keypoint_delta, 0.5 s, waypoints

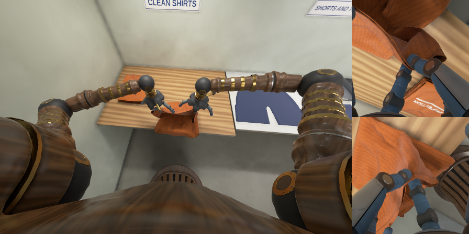R 143 710 467, 2 99 14, -31 14 -94, 0, tips 0 -11 182, 116 0 177, 1 7 183, -116 0 176. L -130 710 484, 7 99 14, -31 16 -94, 0, tips 0 6 181, 116 0 177, -3 -10 183, -127 0 172. Base. Head 5 60. Camera 1698, 0 87 50, 100 0 0

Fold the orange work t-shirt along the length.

R501465546495503492495501492t500532479i501500500m500456469r500500500 L498466548498500490498502490t500472481i500500500m502546468r498500499 B500500500
